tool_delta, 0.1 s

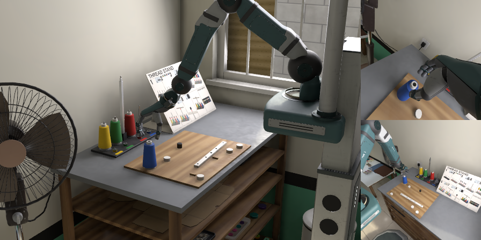R -118 700 1773, -7 99 -14, -90 0 43, 51, tips 15 13 125, 23 80 125, 6 80 125. Base. Camera 846, 0 34 94, 100 0 0

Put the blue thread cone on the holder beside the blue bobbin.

R500500504500500500501t500499500i500500500m500500500 B500500500
